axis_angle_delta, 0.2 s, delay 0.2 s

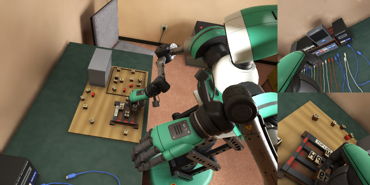R 386 -114 60, 0 0 -100, 96 -28 0, 8, tips 16 30 124, 15 61 126, 7 45 63, -10 43 56, -22 42 51. L 438 302 449, 0 0 -100, -100 0 0, 96, tips 15 12 123, 21 -106 124, 4 -106 125, -13 -107 122, -28 -104 102. Base. Camera 583 499 902, -21 -64 -74, -98 18 12

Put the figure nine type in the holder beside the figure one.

right position: 0.0 -0.2 -1.0; rotation: -0.01 0.02 1.00 0.5; gripper: 0.0; thumb: 0.1 1.1 -0.3; index: 0.2 -1.2 -0.3; middle: 0.0 0.0 0.0; ring: 0.0 0.0 0.0; little: 0.0 0.0 0.0
left position: 0.0 0.0 0.0
base: 0.0 0.0 0.0
